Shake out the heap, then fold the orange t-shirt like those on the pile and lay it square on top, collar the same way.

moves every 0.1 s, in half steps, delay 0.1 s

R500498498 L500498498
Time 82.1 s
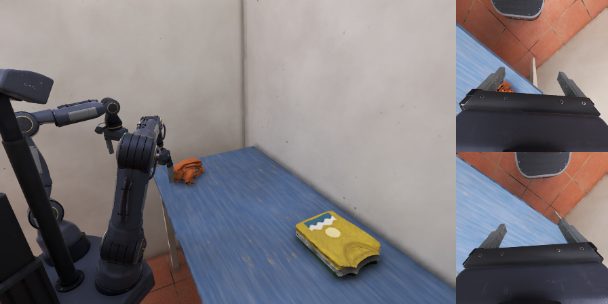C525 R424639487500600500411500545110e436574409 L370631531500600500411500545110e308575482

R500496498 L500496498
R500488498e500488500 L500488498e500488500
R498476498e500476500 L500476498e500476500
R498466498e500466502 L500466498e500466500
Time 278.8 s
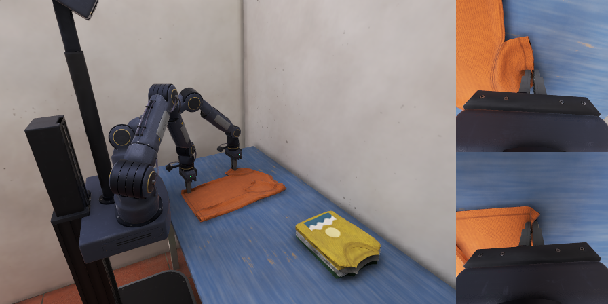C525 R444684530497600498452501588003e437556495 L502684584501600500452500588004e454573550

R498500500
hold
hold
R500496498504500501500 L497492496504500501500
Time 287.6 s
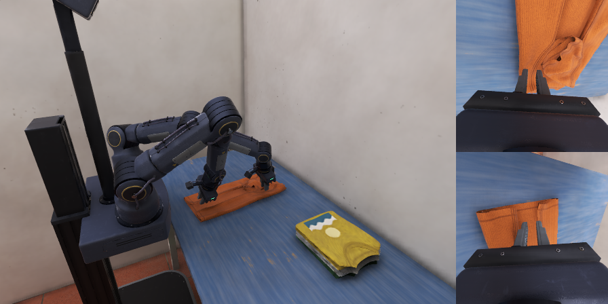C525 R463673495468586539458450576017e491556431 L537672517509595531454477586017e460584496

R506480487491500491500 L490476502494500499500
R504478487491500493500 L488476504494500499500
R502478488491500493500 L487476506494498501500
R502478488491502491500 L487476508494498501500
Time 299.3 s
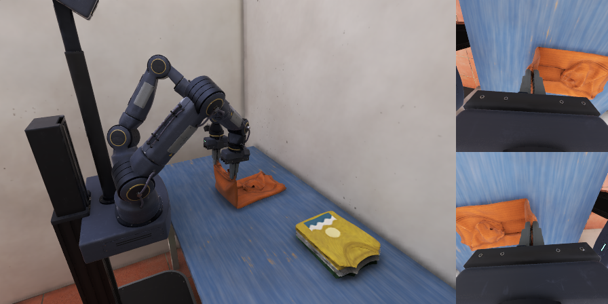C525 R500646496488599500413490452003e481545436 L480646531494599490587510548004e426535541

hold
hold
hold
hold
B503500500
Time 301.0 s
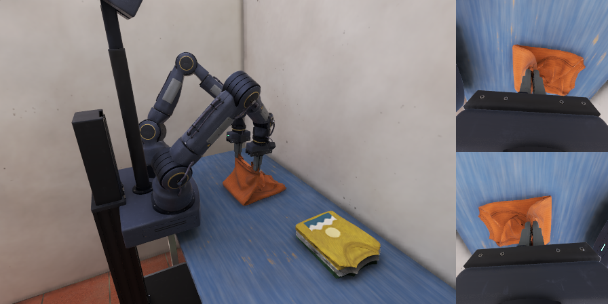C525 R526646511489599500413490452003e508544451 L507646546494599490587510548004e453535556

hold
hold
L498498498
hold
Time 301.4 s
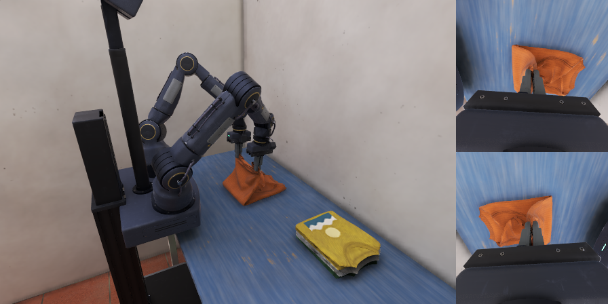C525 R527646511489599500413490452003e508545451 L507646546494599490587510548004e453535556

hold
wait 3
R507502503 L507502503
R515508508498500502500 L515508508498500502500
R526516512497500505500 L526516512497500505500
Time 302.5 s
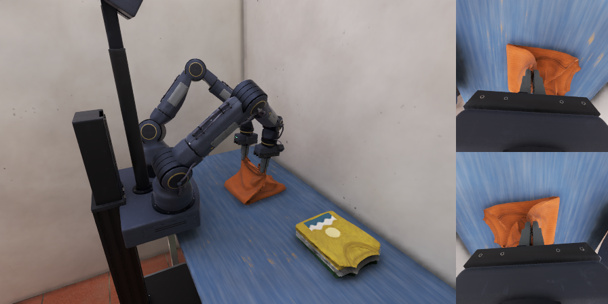C525 R536652515483599497413484453003e515554457 L517652551489599488587516547004e463544558

R531526515498500502500 L533526515499500504500
R531528515498500502500 L531528515498500502500
R531532515498500502500 L529530518498500502500
R529532516498500502500 L527532516
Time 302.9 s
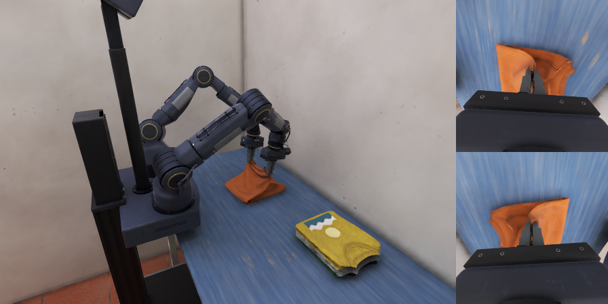C525 R543658519481598496414482453003e519562463 L524658554486598486586519547004e470552560

R527534516498500502500 L527534516498500502500
R525534514 L527534514
R525536514498500502500 L525536514
R525536514 L524536512500500500500
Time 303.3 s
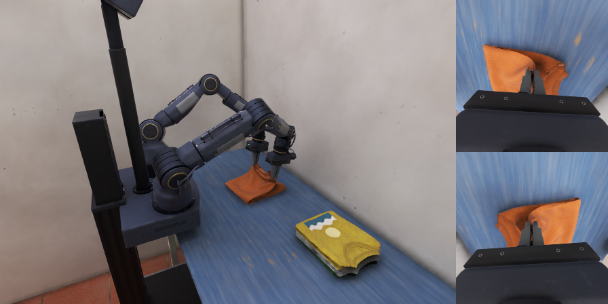C525 R549666522479598494414479453003e522572468 L530666558484598486586521547004e477561561

R522538513 L522538513
R520538511 L520540513
R520538511 L520538511
R515532508 L515532508
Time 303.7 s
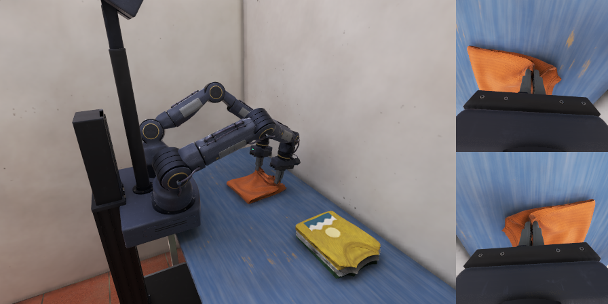C525 R554675525479598494414479453003e524581473 L535675560484598486586521547004e481571562

R511524504 L509524505
R504510501 L504510501
L500502500
hold
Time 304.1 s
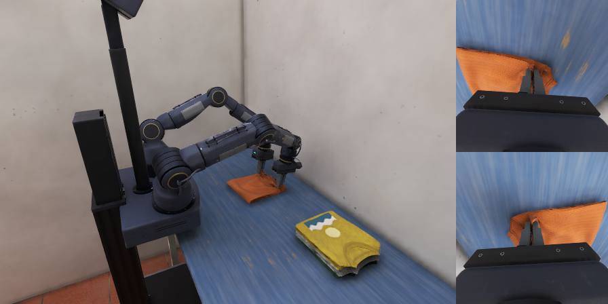C525 R556678526479598494414479453003e524585474 L537678561484598486586521547004e483574563

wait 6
R502504502 L502506502
R507510503 L507510503
R504510501 L505508503
L500502502
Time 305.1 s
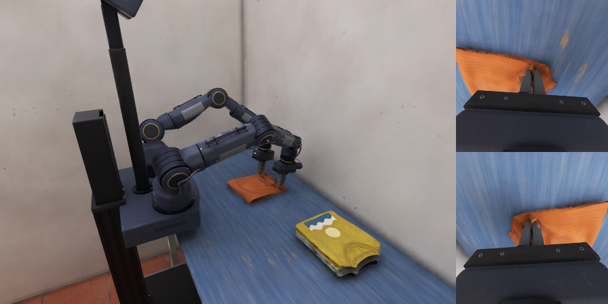C525 R557680527479598494414479453003e524587475 L538680562484598486586521547004e484576563

hold
hold
R498498498500500500514 L498498500500500500513
hold
hold
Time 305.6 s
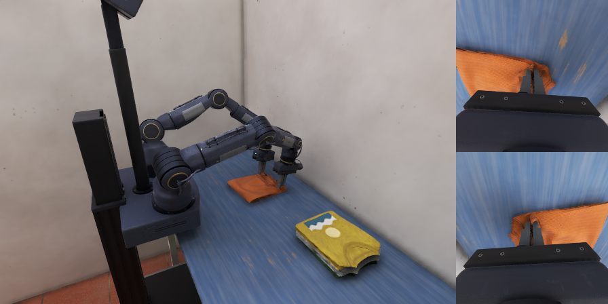C525 R557680526479598494414479453003e524587475 L538680562484598486586521547004e484576563

hold
hold
hold
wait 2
R505498503 L504500501
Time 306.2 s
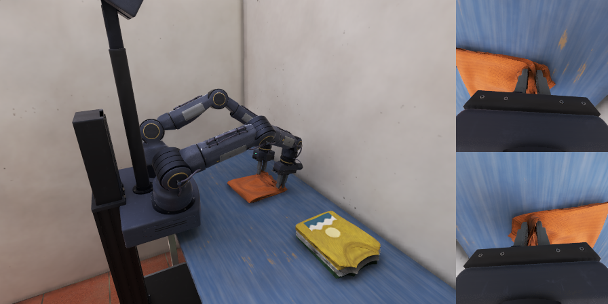C525 R557680526479598494414479453017e524587475 L538680562484598486586521547017e484576563

R513498508 L513498506
R524498512 L522498513
R529498516 L529496518
R533494519501500496500 L533494519502500498500
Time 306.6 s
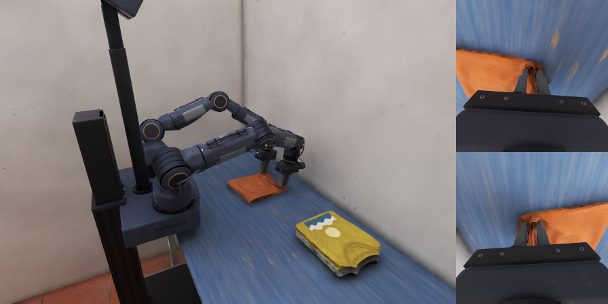C525 R562680529479598494414479453017e524593479 L543680565484598486586521547017e485581563

R531488519503500493500 L533490517503500493500
R522484513505500493500 L520484511503500493500
R509480505505500493500 L509480505503500493500
R498474498505500493500 L500474500505500493500
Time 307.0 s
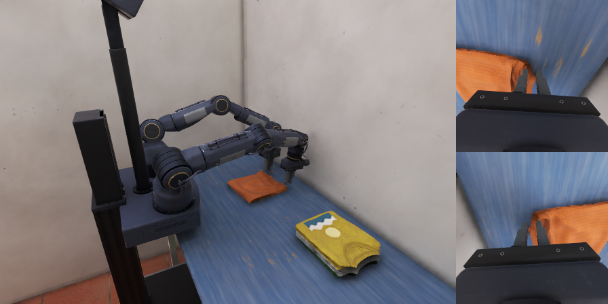C525 R567677532483599497413484453017e523595482 L548677567488598487587516547017e486583563

R491468493503500493500 L491468495505500493500
R484464490503500493500 L484464490503500493500
R478462487503500493500 L478462487503500493500
R475464486503500493500 L476464488503500495500
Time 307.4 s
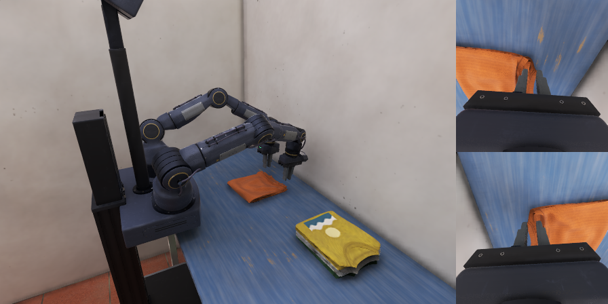C525 R564669530489599500413490452017e523582476 L545669566494599491587510548017e482572562

R475472486 L478472487501500496500
R485484492 L485484492
hold
hold
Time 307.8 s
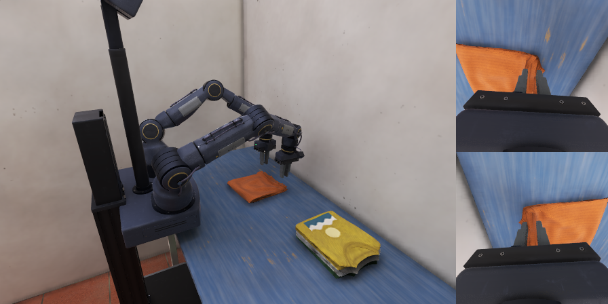C525 R562666529490599500413491452017e522576473 L542666564495599491587509548017e479566562

hold
R497504496500500500536 L496504499502500500536
R497510494500500498500 L496510499
R499518492 L496518499502500502500
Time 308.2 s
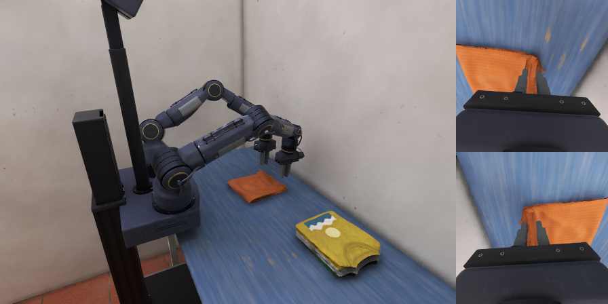C525 R561668529490600500413491452017e522576473 L542668564495600492587508548017e479566562

R499524494498500498500 L494524501502500502500
R497528496 L496528501502502502500
R498526498498500498500 L496526501
R497524496 L496526501502500500500
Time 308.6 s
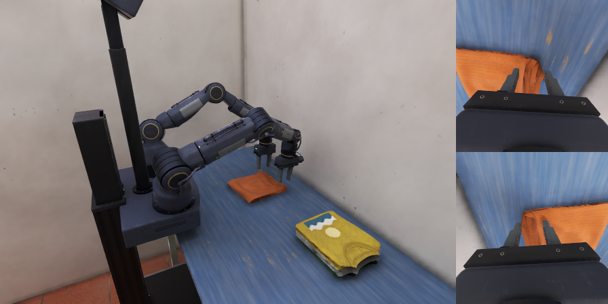C525 R562673528491600498413491452053e523579474 L542673564494600493588509547053e481569561

R498524498 L498526500e513520492
R498526498 L498526500
R498528498 L500524498
R498526500 L498524498
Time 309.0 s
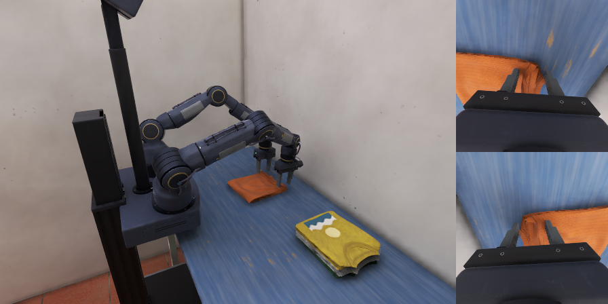C525 R561679528491600498412491452053e524583475 L542679565494600494588509548053e483573560

R498524500 L498526498
R498520498 L498522498
R500514498 L498514500
hold
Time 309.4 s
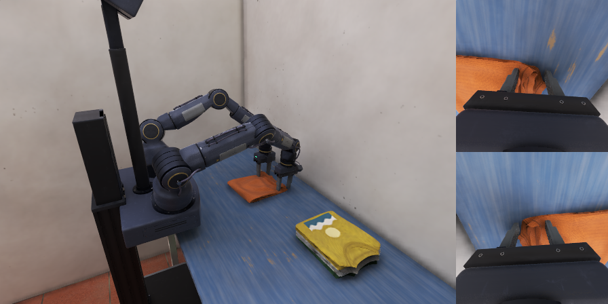C525 R562684528491600498412491452053e524586475 L541684564494600493588509548053e484576561

hold
hold
R498502500498500502500 L498504500499500504500
R498502498497500507500 L498504500497500507500
hold
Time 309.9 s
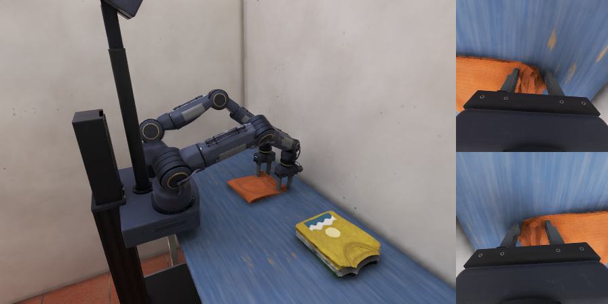C525 R561684528490599497413489452053e524588476 L541684564492599492587511548053e485578561

R498502498
hold
hold
R491500495498500502490 L491504495499500504482
R485500492497500505490 L485504492497500507500
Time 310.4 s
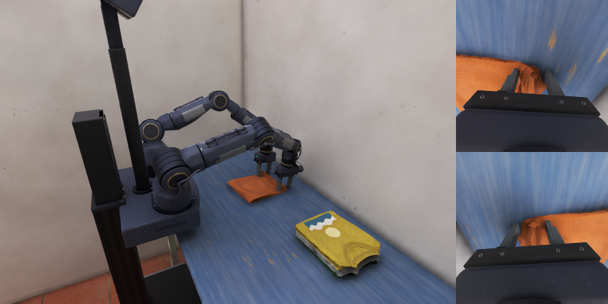C525 R561684528488599497413488453053e524588476 L541684564491599492587512548053e485578561

R487500494497500505490 L484504490
L487504492
L493502495498500502500
R498500498500500500492 L496504499
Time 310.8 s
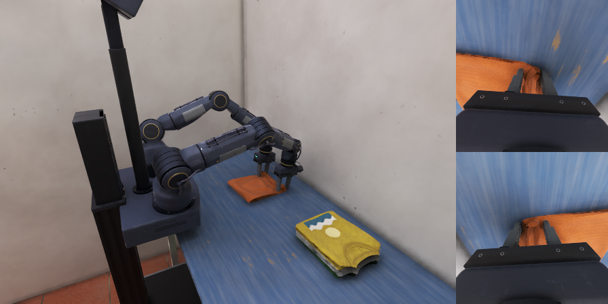C525 R560684527485599495413485453043e524588477 L540684564488599491587515548035e485578561

hold
hold
hold
R491502495498500502490 L489504494499500504483
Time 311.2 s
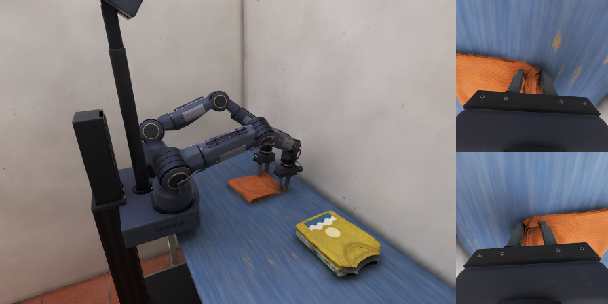C525 R560684527485599495413484453035e524588477 L540684564488599490587516548035e485578561

R485502492497500507490 L482504491497500507500
R487502492497500505490 L482504491
R493502495
hold
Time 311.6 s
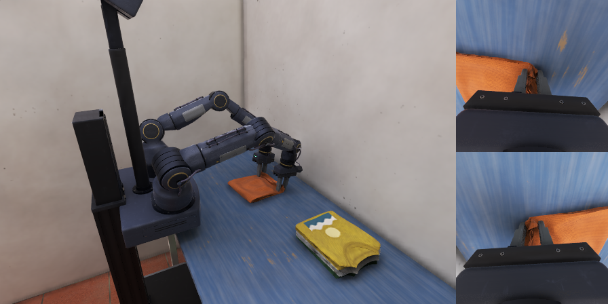C525 R558684526482598493414481453026e524588477 L538684562485598489586519547019e485578561

L498504500500500502497
hold
hold
R498502498
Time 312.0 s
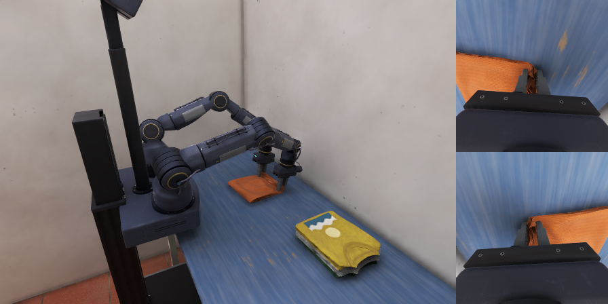C525 R558684526482598493414481453017e524588477 L538684562484598488586520547017e485579561

hold
hold
R493502495500500500483 L491504497500502498483
R489502492 L487504494
R489502494 L487504494502500500500
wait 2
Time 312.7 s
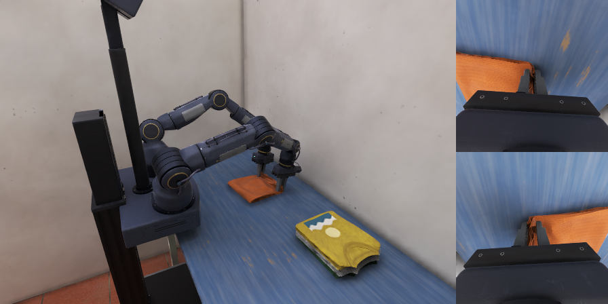C525 R556684525482598493414481453017e524587476 L537683561485598488586519547008e484577561

hold
hold
hold
hold
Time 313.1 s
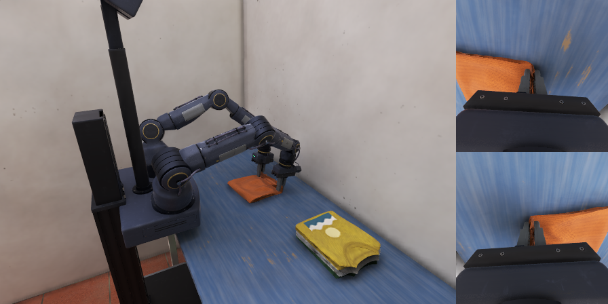C525 R556683525482598493414481453008e524587476 L537683561485598488586519547008e484577561

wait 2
R497492496 L494494501
R495478495 L492480499
R491462493 L489464498
R489448494 L487450496
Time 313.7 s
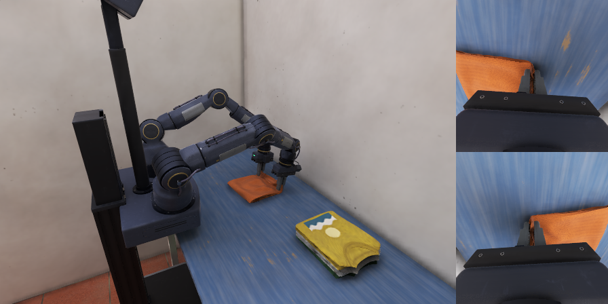C525 R556681525482598493414481453008e524583474 L536681561485598489586519547008e483573561

R487440494502500498500 L485442494
R485444492 L485444492500500500500
R480446489502500498500 L482446489502500498500
R478448487 L478446487
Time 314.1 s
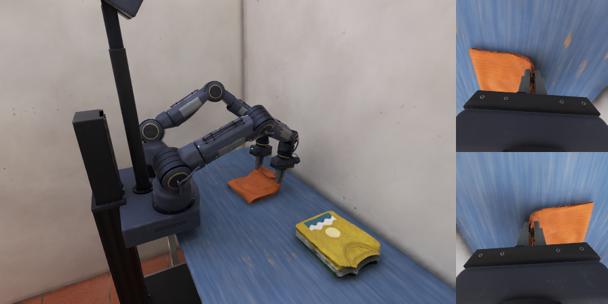C525 R553669523483598494414482453008e522572470 L533669560485598489586518547008e478563560

R473446486502500498500e489456471 L473446486502500498500
R471448484502500498500 L471450484502500498500
R471452482502500498500 L469452485501500496500
R469454485502500498500 L469452485
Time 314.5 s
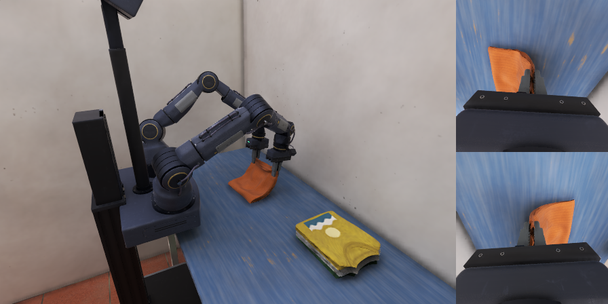C525 R548658520485599495413485453008e518561464 L528658557488599491587515547008e471552559

R469454483501500496500 L469454485502500498500
R467454481501500496500 L467456483503500495500
R467456481501500496500 L465456481503500495500
R462456480501500496500 L462456480503500495500
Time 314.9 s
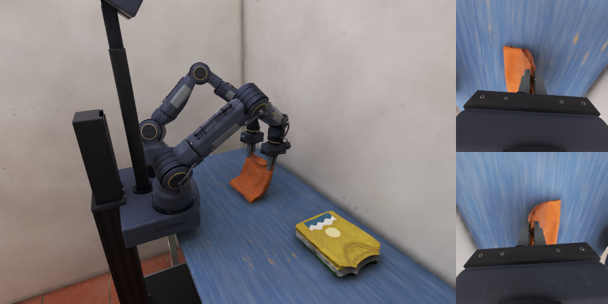C525 R541648517488599497413488452008e513551458 L521648554491599492587512547008e462542557

R462458480501500496500 L464458479
R462458480503500495500 L464458479501500496500
R465458481503500495500 L465456481501500496500
R467456483501500496500 L465456483503500495500
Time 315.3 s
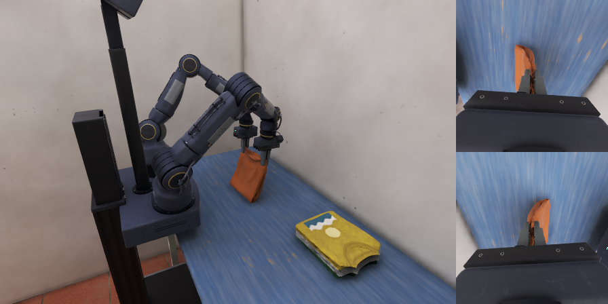C525 R533639512492600499412493452008e506542451 L514639549495600494588508547008e452534556

R471454484501500496500 L469454485503500495500e457472487
R475452486502500498500 L475454486
R478450487502500498500 L478450487502500498500
R480448489502500498500 L480448489502500498500
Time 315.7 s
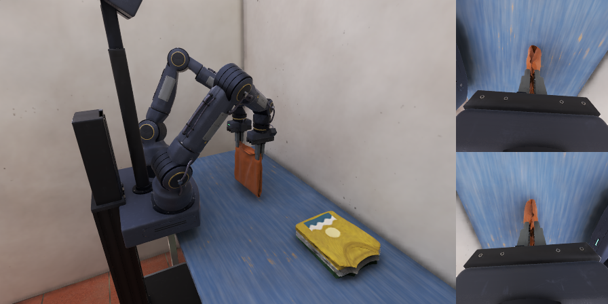C525 R528629509495600500412495452008e499536445 L508630546497600495588505548008e442529554

R480446491501500496500 L480444491502500498500
R482444491501500496500 L482444491502500498500
R485442492502500498500 L485442492503500495500
R487444492502500498500 L487446492
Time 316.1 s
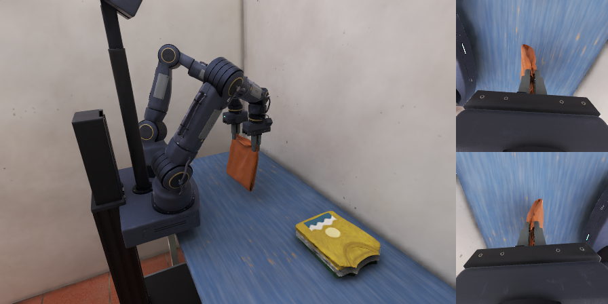C525 R524618507497600501412498452008e492532440 L504618544499600497588502548008e433525554

R489452494502500498500 L491452495502500498500
R493466497 L493466497
R498482500 L496482499
hold
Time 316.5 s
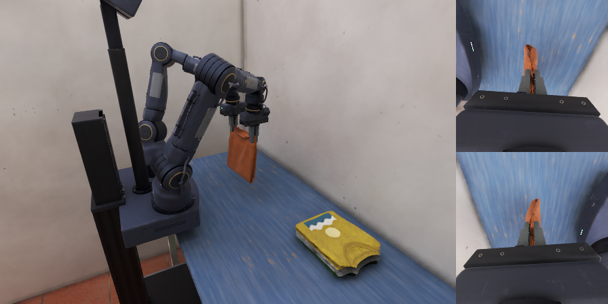C525 R523609507498600502412499452008e489530438 L503609543501600498588500547008e429524554

R498498498
hold
hold
hold
